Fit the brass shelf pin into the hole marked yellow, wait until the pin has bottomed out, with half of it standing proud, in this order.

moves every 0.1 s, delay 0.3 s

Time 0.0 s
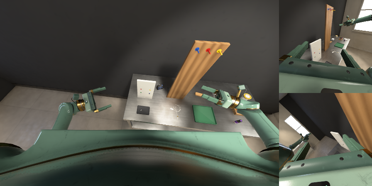C559 R596618323415507552549544575110e622587231 L457626320591506540539518410110e414606228

hold
B500501499
B500505496
B500511491
B501516487
B501521483
B502526478
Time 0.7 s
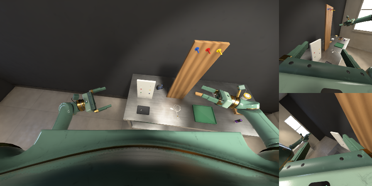C559 R596618323415507552549544575110e622587231 L456626320591507540539518410110e414606227

B502531474
B502535470
B503539467
B503543464
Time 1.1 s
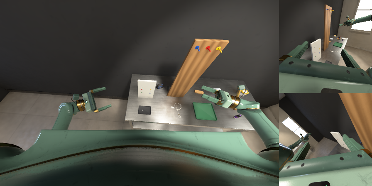C559 R596618323415507552549544575110e623587232 L457626320591506540539518410110e415606227

B503547461
B504550458
B504553456
B504555455
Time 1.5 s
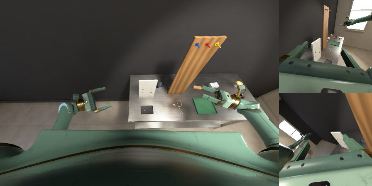C559 R596618323415507552549544575110e624587233 L457626320591506540539518410110e416606226

B504556454
B505557452
B505558451
B505558452
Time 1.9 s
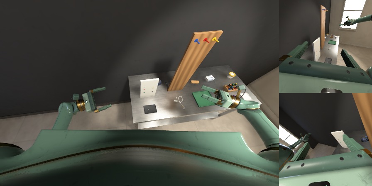C559 R596618323415507552549544575110e625587233 L457626320591506540539518410110e417606226

B504557453
B504556453
B504555454
B504553456
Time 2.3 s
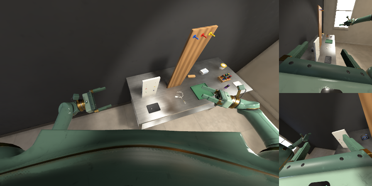C559 R596618323415507552550544575110e625587233 L457626320591506540539518410110e417606226

B504551458
B504548460
B503544463
R501500500 B503540466
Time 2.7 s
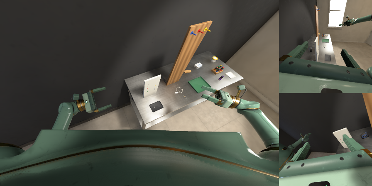C559 R596618323415507552550544575110e625587233 L457626320591506540539518410110e417606226

B503536470
B502532473
B501528477
B501523482
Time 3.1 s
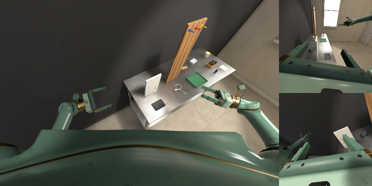C559 R596618323415507552550544575110e624587232 L457626320591506540539518410110e416606227

B501517486
B501511490
B500506494
hold
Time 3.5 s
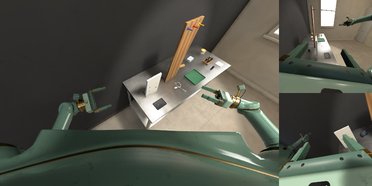C559 R596618323415507552550544575110e623587232 L457626320591506540539518410110e416606227

hold
hold
hold
hold
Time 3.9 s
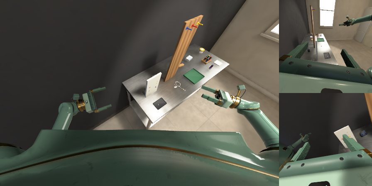C559 R596618323415507552550544575110e622587231 L457626320591506540539518410110e414606228

R500501500 L500501500
R500504500e501503500 L500504500e493501500
R500508499e502507500 L500508500e488504500
R500512500e502512500 L499512500e487508500
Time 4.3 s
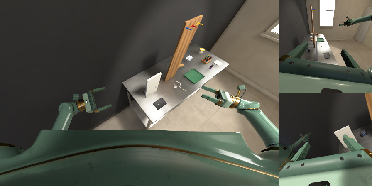C559 R596618323415507552550544575110e622587231 L457626320591506540539518410110e414606228

R499516500e501516500 L499516500e489512500
R500521500e501519501 L500521499e490515500
R500525500e501521502 L500525499e492517501
R500526500e500522502 L500527500e494519502
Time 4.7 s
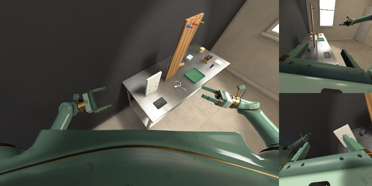C559 R596618323415507552549544575110e622585231 L457626320591506540539518410110e410604228

R500525500e500522501 L500525500e495519502
R500522500e500521500 L500522500e495519501
R500521500e501520500 L499520500e495519500
R500521500e501521500 L499521500e495519501
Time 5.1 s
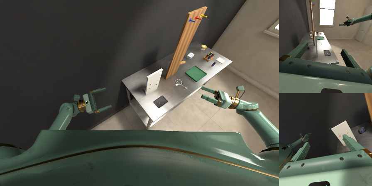C559 R596620323415507552549544575110e622585231 L457628320591506540539518410110e407602228

R500520500e501520499 L500520500e496519500
R500520500e501520500 L500521500e497519500
R500520500e501520500 L500521499e496519500
R500522499e501521500 L500522500e496519501
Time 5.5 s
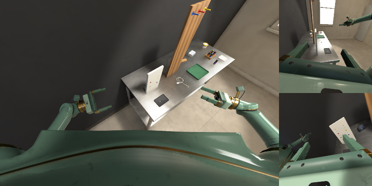C559 R596620323415507552549544575110e623586231 L457628319591506540539518410110e405602228

R500521499e501521500 L500520500e497519501
R500520500e501520500 L500520500e497519500
R500521500e501520500 L500521500e497519500
R500521500e501520500 L500521500e497519500
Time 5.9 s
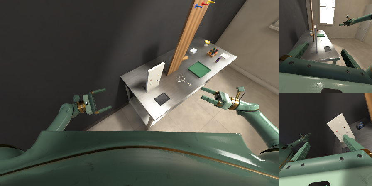C559 R596620322415507552549544575110e623584231 L457628319591506540539518410110e403600228

R500522500e500521500 L500521500e497520501
R500522500e500521500 L500522499e497520501
R500521499e501521500 L500521500e497520500
R500521500e501521500 L500522500e497520501
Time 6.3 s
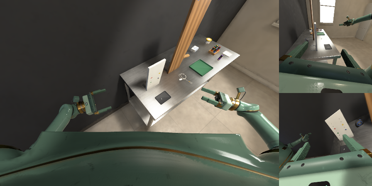C559 R596620321415507552550544575110e623585230 L457628318591506540539518410110e402601227

R500522500e501521500 L500522500e497520501
R499522500e501521501 L499522500e497520501
R499522500e501521500 L500522500e497519501
R500521500e501521500 L500521499e497519500
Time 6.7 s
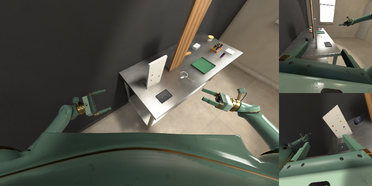C559 R596620319415507552550544575110e624584228 L457628316591506540539518410110e401599226

R500520500e501520500 L500520500e497519500
R500520500e501520500 L500520500e497519501
R500520500e501520500 L500520500e496518501
R500517500e502519499 L500517499e495517500
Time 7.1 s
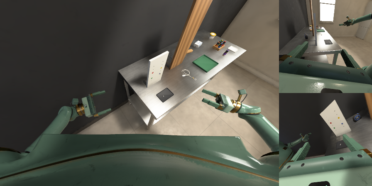C559 R596620317415507552550544575110e624583226 L457628314591506540539518410110e400598225

R500513499e503515498 L500513500e494515500
R500508499e502510499 L500508500e495509500
R500504500 L500504500e497503501
R500501500
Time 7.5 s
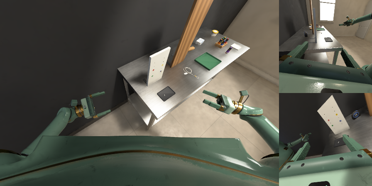C559 R596619315415507552550544575110e624582224 L457627312591506540539518410110e398596223

hold
hold
R494504508500501497492
R486507517499502493478
R478510527498503489500
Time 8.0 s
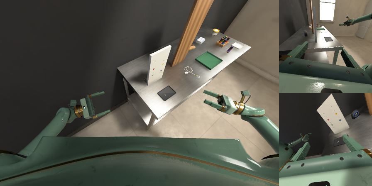C559 R596618314415507552550544575110e625582223 L457626311591506540539518410110e396596222

R474512533498504486485
R472513536498505485500
R472513536498505484486
R472513536497505484500
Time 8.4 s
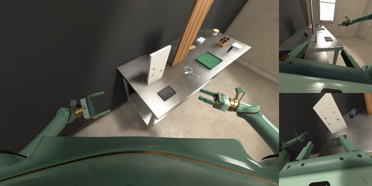C559 R591620321417515554555540573088e624584226 L457626311591506540539518410110e396596222

R472513537497505484486
R473513537498506484500
R473512536498506484488
R474511536498505485500e490500539
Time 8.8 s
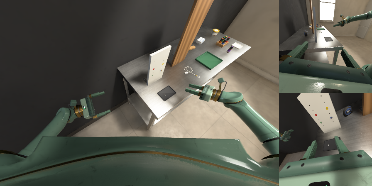C559 R579626336426534558567529568059e623586235 L457626311591506540539518410110e396596222

R474511536498505485500e483503540
R474512537498505484500e477506540
R475510537498505485500e472507539
R478509532498504489500
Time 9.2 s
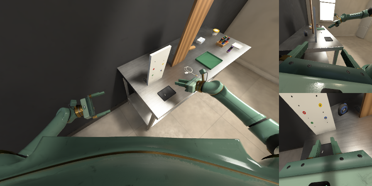C559 R568631352439551561576515563033e621585251 L457626311591506540539518410110e396596222

R481507526499503494500
R486505519499501497500
R490503513
hold
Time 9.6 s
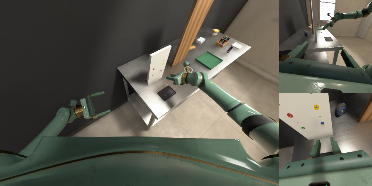C559 R557636367454563563581502558033e610588266 L457626311591506540539518410110e397596222

R499500501
hold
hold
hold
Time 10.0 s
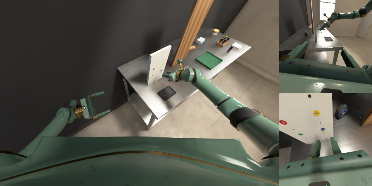C559 R553637373456565562582500558033e604589272 L457626311591506540539518410110e396596222

R496501505
R492501509501500500491
R489501511
R490501510500500500493
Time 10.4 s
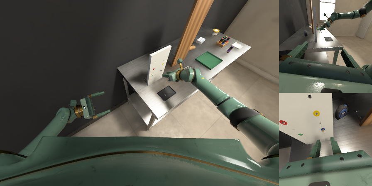C559 R553637373456565562582500557033e604589272 L457626311591506540539518410110e396596222

R493500509
R495499508
R497500506
R497500504
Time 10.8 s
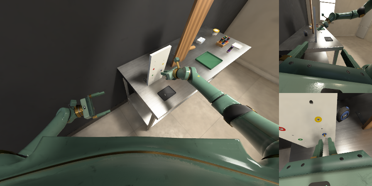C559 R549638377456564563582500558017e600589276 L457626311591506540539518410110e397596222

hold
hold
hold
R501499500500500500483
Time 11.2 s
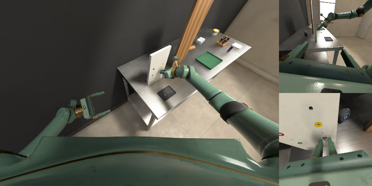C559 R547638380456564563582500558017e597588279 L457626311591506540539518410110e396596222

hold
hold
hold
hold
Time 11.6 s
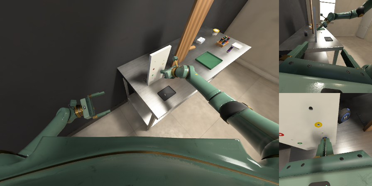C559 R547638380456564563582500558004e597588279 L457626311591506540539518410110e396596222

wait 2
R502500497
R504500495
R506500491
R506500490
R506500491
R505498492
